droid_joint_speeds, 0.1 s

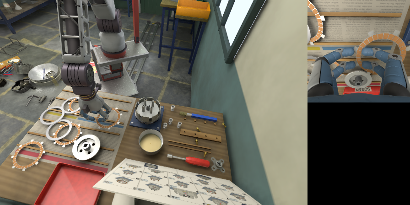R joints 24 36 106 2 38 -82, 788 -216 50, 1 2 -100, 56 83 2, 15, tips 19 -17 130, 18 14 130, -18 15 130, -18 -16 131. Torso joints 391. Camera 1223 -175 626, -56 31 -77, 43 90 5

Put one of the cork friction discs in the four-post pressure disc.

[-0.26, -0.19, -0.05, 0.14, 0.27, -0.47, 1.00, 0.000, 0.000, 0.000, 0.000, 0.000, 0.000, 0.000, 0.000, 0.000, 0.000, 0.000, 0.000, 0.000]
